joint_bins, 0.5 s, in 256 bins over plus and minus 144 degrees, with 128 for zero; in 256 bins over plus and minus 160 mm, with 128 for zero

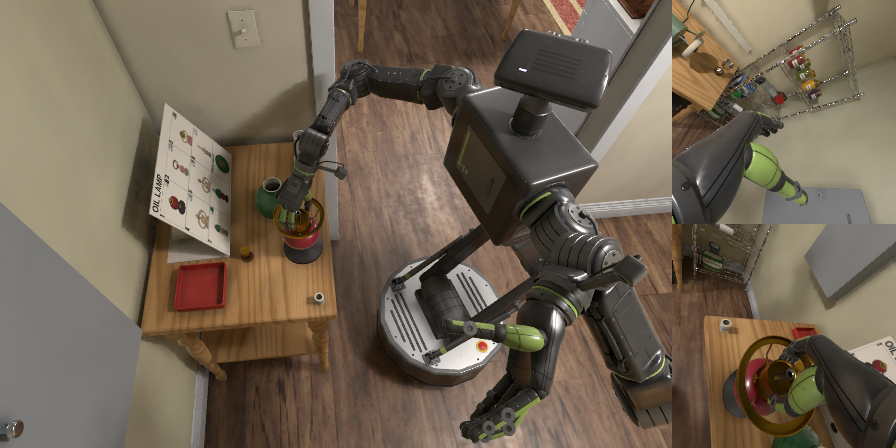R joints 60 54 -67 109 62 -59 20, 498 -179 168, -1 0 -100, 83 56 -1, 52, tips 16 15 124, 24 81 125, 7 82 125, -10 43 56, -22 42 51. L joints 109 78 -52 118 -129 95 -26, 440 443 678, 99 -13 3, -13 -92 38, 96, tips 15 12 123, 21 -106 124, 4 -106 125, -13 -107 122, -28 -104 102. Torso joints 446. Base. Camera 612 519 1195, -17 -52 -84, -95 33 -2

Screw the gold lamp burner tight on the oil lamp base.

126 117 129 132 104 96 177 99 128 128 128 128 128 128 128 128 128 128 128 128 128 128 128 128 128 128 128 128 128 128 255 128 128 128 128 128 128 128 128 128 128 128 128 128 128 128 128 128 128 128
